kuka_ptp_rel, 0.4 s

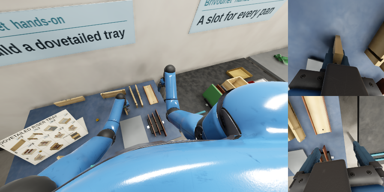R joints 17 23 91 0 -113 -17, 539 -357 236, 0 0 -100, 0 -100 0, 94. L joints -22 23 59 0 -82 32, 531 32 66, 0 0 -100, 18 -98 0, 19. Torso joints 845. Base. Camera 96 -22 937, 51 -17 -84, -31 -95 0

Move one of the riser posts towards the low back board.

R: PTP_REL {A1 0.02, A2 -0.03, A3 0.08, A4 0.01, A5 -0.03, A6 -0.02}
L: PTP_REL {A1 -0.01, A2 0.14, A3 -0.21, A4 0.02, A5 -0.09, A6 -0.01}
L: GRIP(42.1)
